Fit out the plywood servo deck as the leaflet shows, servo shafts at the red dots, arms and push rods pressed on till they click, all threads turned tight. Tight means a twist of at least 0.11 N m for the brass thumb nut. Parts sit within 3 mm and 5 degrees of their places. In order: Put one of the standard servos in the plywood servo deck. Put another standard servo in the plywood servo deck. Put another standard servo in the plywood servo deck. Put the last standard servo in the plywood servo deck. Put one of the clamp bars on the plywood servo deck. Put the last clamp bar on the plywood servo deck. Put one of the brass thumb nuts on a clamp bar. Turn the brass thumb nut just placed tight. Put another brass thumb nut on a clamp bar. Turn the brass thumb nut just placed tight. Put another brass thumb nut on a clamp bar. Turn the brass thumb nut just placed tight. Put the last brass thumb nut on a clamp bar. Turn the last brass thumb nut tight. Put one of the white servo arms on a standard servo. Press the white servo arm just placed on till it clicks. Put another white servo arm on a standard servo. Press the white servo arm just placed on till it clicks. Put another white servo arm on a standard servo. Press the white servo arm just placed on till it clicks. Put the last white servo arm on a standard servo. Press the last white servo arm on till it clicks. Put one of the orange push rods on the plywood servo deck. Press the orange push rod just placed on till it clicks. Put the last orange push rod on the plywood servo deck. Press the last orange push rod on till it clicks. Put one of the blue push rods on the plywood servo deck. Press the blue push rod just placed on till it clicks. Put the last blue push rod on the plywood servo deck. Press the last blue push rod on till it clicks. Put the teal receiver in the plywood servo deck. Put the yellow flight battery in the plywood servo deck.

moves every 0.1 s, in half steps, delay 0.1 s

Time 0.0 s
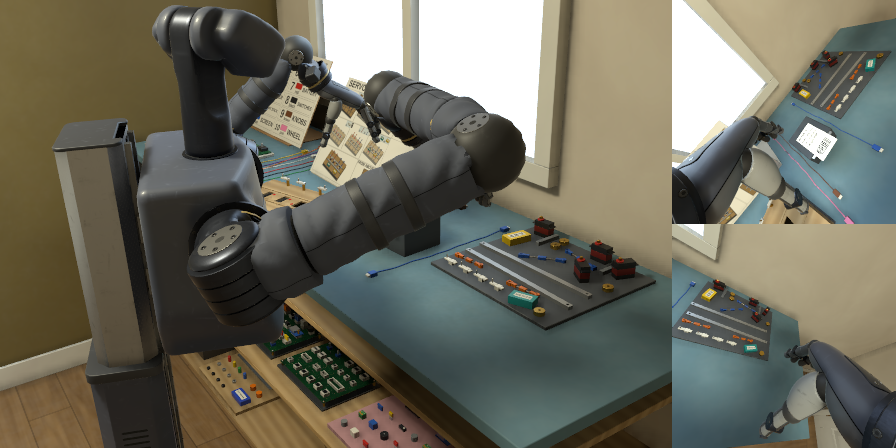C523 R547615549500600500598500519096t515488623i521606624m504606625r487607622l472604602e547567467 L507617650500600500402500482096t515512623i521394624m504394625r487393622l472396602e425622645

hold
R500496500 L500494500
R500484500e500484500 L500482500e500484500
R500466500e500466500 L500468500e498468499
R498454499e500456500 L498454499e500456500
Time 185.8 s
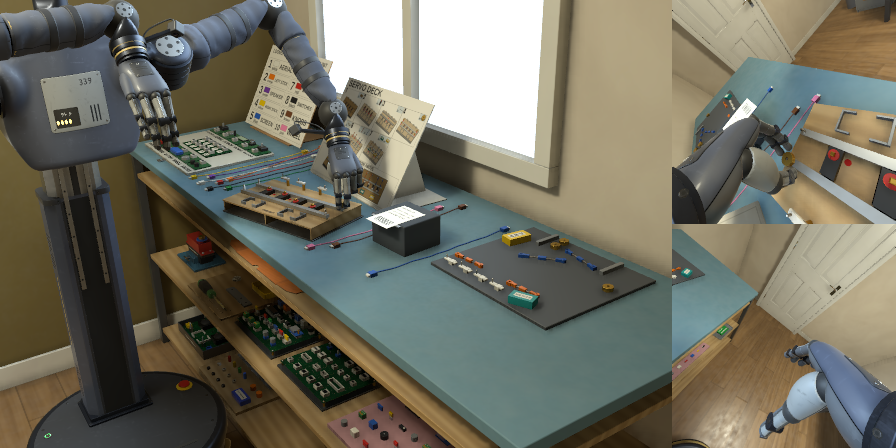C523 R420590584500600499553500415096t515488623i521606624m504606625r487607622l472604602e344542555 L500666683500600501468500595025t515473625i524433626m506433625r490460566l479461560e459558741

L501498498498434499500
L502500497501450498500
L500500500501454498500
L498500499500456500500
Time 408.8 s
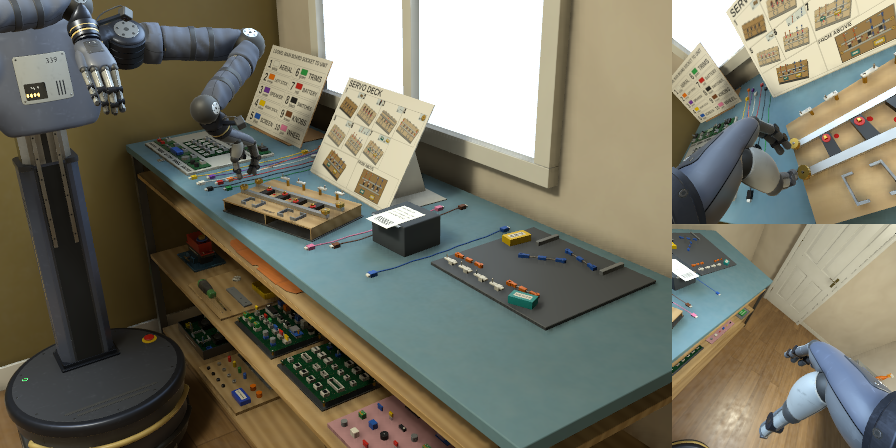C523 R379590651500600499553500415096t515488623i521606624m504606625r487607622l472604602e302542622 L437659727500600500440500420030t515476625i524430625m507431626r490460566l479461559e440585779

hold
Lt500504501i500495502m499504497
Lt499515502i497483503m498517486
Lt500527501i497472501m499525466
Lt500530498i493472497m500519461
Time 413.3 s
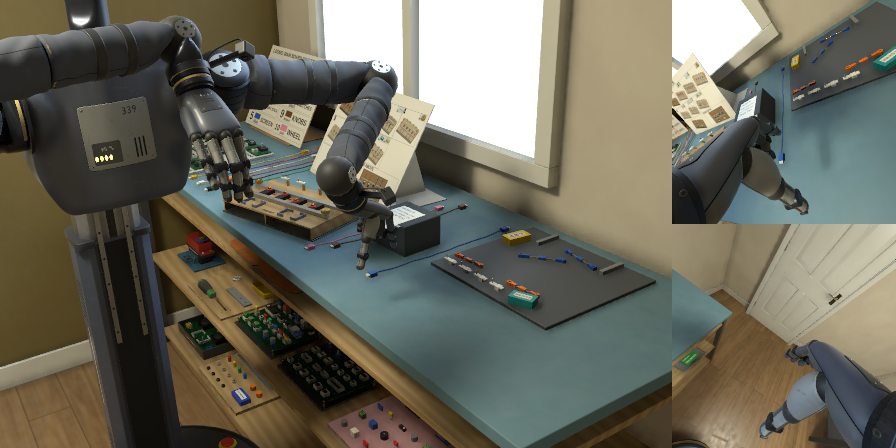C523 R460590517500600499552500415096t515488623i521606624m504606625r487607622l472604602e384542488 L518659594500600500440500420071t515512623i515395624m506457574r490460566l479461559e522585645

hold
L507500500500494500500t500493501i499507501
L515500502500486500500t500489501i499511501
L525502506500474500500t500487501i500512501
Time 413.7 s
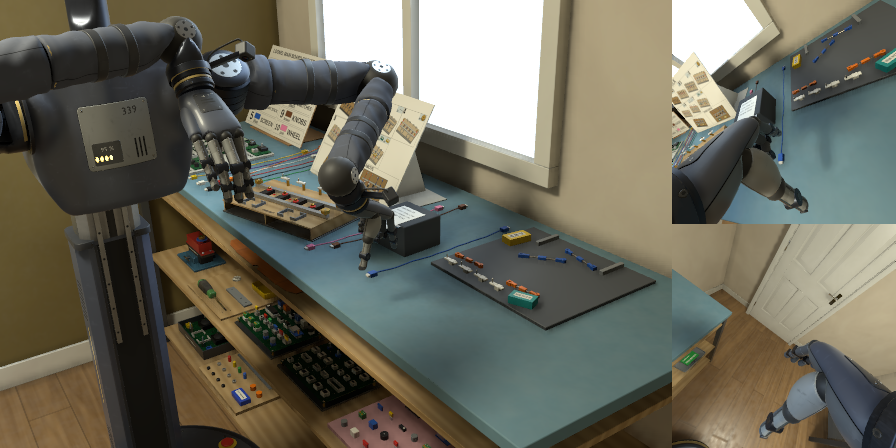C523 R461590517500600499552500415096t515488623i521606624m504606625r487607622l472604602e384542488 L520660593500600500442500418065t515508624i515399625m506457574r490460566l479461559e522585645

L530502509500460500500t500489498i500508500
L534502514500446500500t500489492i500510490
L536502517500436500500t501486483i500511486
L534502521500432500500i501511483
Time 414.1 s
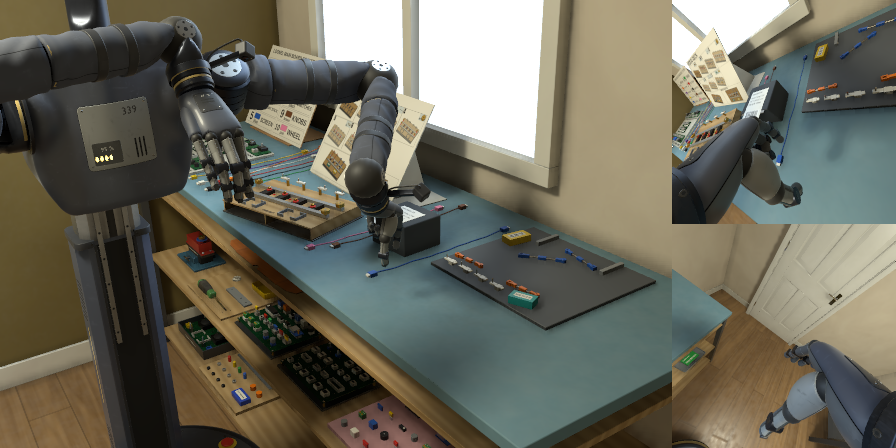C523 R461590517500600499552500415096t515488623i521606624m504606625r487607622l472604602e384542488 L526660596500600500472500404041t515492620i515415622m506457574r490460566l479461559e522585645

L533502522500430500500t501489489i502509489
L533504522500430500500t501489496i502510495
L534504521500430500500t501490498i501510499
L534502521500430500500t501490500i501511501
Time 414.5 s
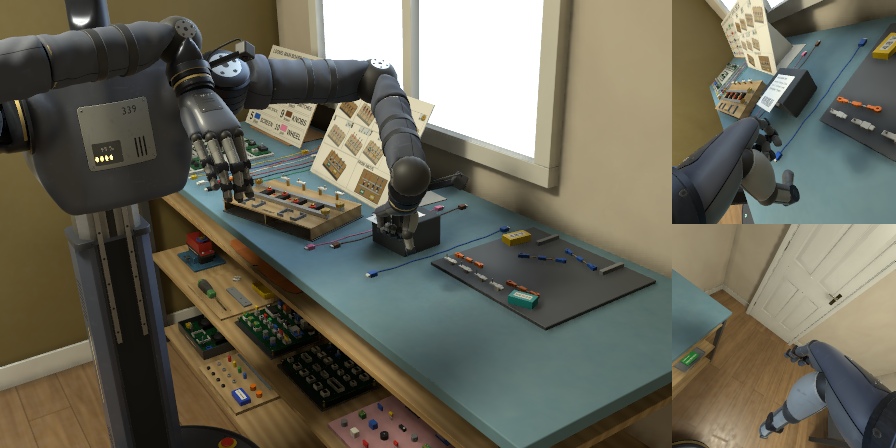C523 R461590517500600499552500415096t515488623i521606624m504606625r487607622l472604602e384542488 L533661600500600500524500403021t517478607i517428607m506457574r490460566l479461559e522584645

L533502522500430500500i500505500
L533502522500430500500i500505500
L534502521500430500500t500499500i500501500
L534502521500430500500t499504499i501505499m500500499
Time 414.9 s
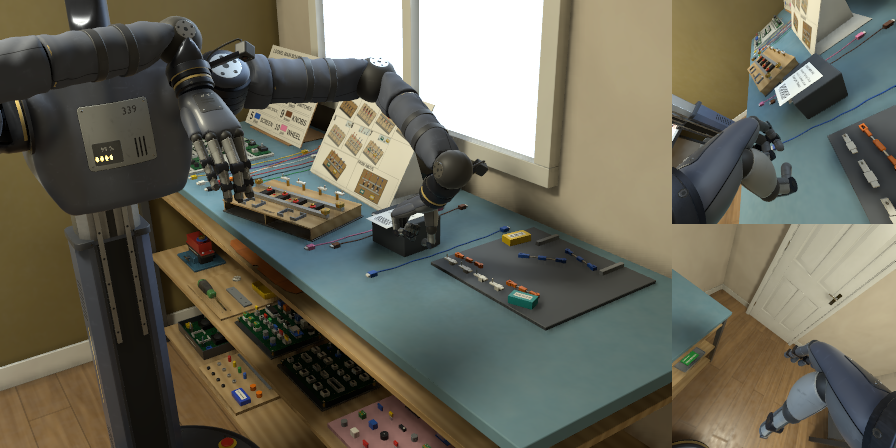C523 R461590517500600499552500415096t515488623i521606624m504606625r487607622l472604602e384542488 L541661605500600500570500428009t518470607i517435608m506457574r490460566l479461559e521583646

L534502521500432500500t500501500i500501500m500499500
L533502522500432500500t500499499i500503499m500499500
L533502522500430500500t501493498i501506498m500500498r500500498l500499498
L533502522501430498500t500499500i500501500m500501500r500500501l500500501
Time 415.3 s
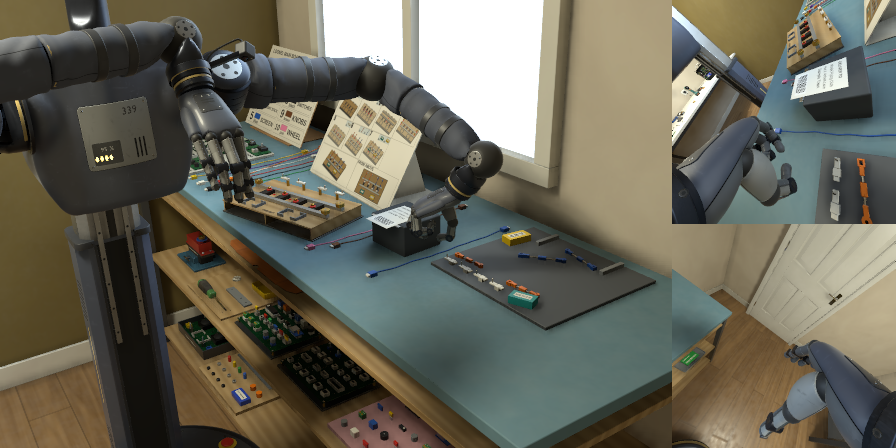C523 R461590517500600499552500415096t515488623i521606624m504606625r487607622l472604602e384542488 L548662609499600500596501472008t517470606i518438607m506456574r490460566l479461559e521583648

L534502521499430497500t500500501i500498501m500500501r500500501l500500501
L532504520498432499500t500501501
L531506521500436500500
L526516518500444500500
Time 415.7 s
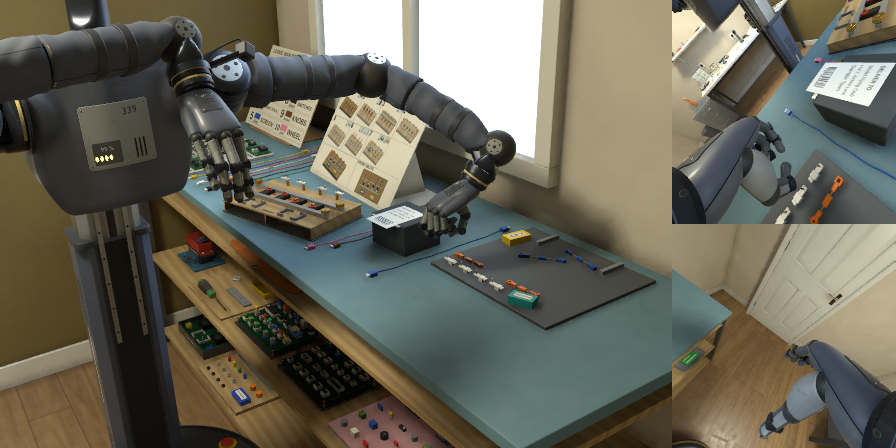C523 R461590517500600499552500415096t515488623i521606624m504606625r487607622l472604602e384542488 L555663614500600500597500524007t518469606i518438608m506456574r490460566l479461560e520582650

L521526515498456499500
L514534508500472500500
L507536504501484498500
L502530501
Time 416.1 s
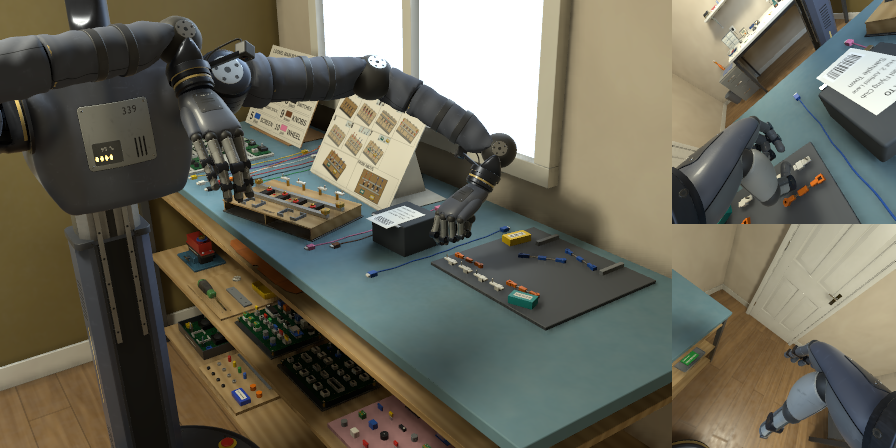C523 R461590517500600499552500415096t515488623i521606624m504606625r487607622l472604602e384542488 L560669616499600500586501551007t518469606i518437608m506456574r490460566l479461560e520583650

L500522500
hold
hold
L500500500
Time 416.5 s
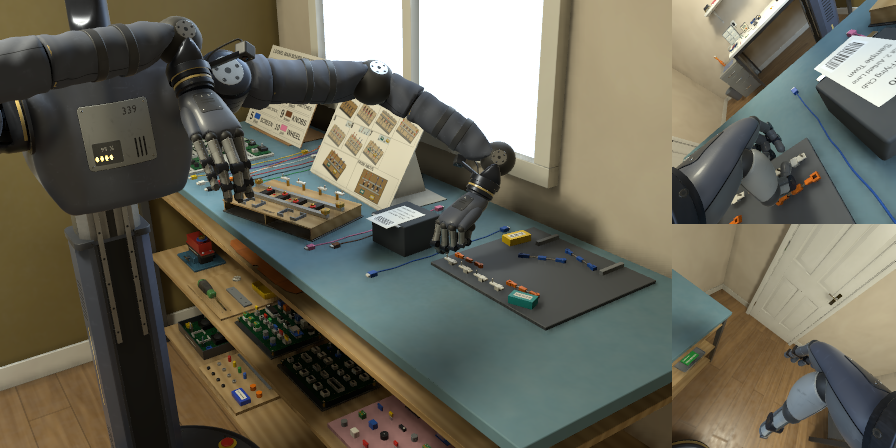C523 R461590517500600499552500415096t515488623i521606624m504606625r487607622l472604602e384542488 L560673617500600500586500552007t518469606i518437608m506456574r490460566l479461560e520585649

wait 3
L498506499
L498516499499498502500
L500526500
L500530500
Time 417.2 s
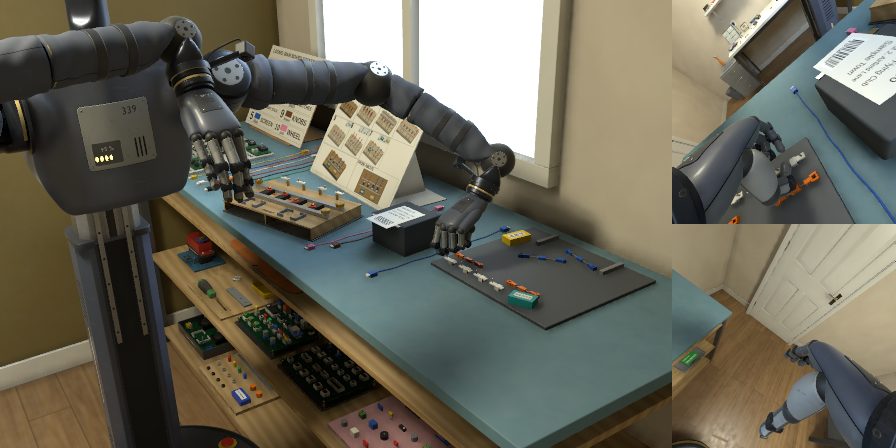C523 R460590517500600499552500415096t515488623i521606624m504606625r487607622l472604602e384542488 L560674616500600500585500552007t518469606i518437608m506456574r490460566l479461560e520586648

L500528500
L500524500
L500514500
L498510499
